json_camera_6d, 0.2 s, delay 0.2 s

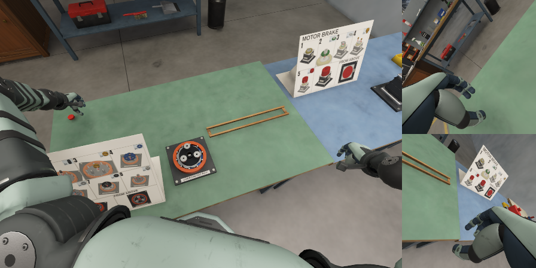R 449 86 578, 0 49 87, 38 -81 45, 20, tips 12 16 104, 13 62 105, 5 36 62, -8 34 55. L -525 -109 785, 0 50 87, 26 84 -48, 34, tips 13 -16 104, 20 -62 105, 6 -62 105, -8 -34 55. Base. Head 12 60. Camera 717, -1 -50 -87
{"right": {"position": [0.449, 0.086, 0.578], "rotation": [-0.926, -0.327, 0.187, 0.376, -0.809, 0.451], "gripper": 0.020, "thumb": [0.012, 0.016, 0.104], "index": [0.013, 0.062, 0.105], "middle": [0.005, 0.036, 0.062], "ring": [-0.008, 0.034, 0.055]}, "left": {"position": [-0.525, -0.109, 0.785], "rotation": [0.966, -0.228, 0.126, 0.260, 0.837, -0.481], "gripper": 0.034, "thumb": [0.013, -0.016, 0.104], "index": [0.020, -0.062, 0.105], "middle": [0.006, -0.062, 0.105], "ring": [-0.008, -0.034, 0.055]}, "base": [0.000, 0.000, 0.000], "head": [0.208, 1.048]}

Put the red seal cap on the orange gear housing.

{"right": {"position": [0.440, 0.082, 0.576], "rotation": [-0.927, -0.322, 0.194, 0.376, -0.811, 0.449], "gripper": 0.021, "thumb": [0.013, 0.016, 0.104], "index": [0.013, 0.061, 0.105], "middle": [0.005, 0.036, 0.062], "ring": [-0.008, 0.034, 0.055]}, "left": {"position": [-0.533, -0.107, 0.791], "rotation": [0.965, -0.233, 0.118, 0.261, 0.834, -0.486], "gripper": 0.033, "thumb": [0.012, -0.016, 0.104], "index": [0.020, -0.063, 0.105], "middle": [0.005, -0.063, 0.105], "ring": [-0.008, -0.034, 0.055]}, "base": [-0.001, 0.083, 0.002], "head": [0.207, 1.048]}
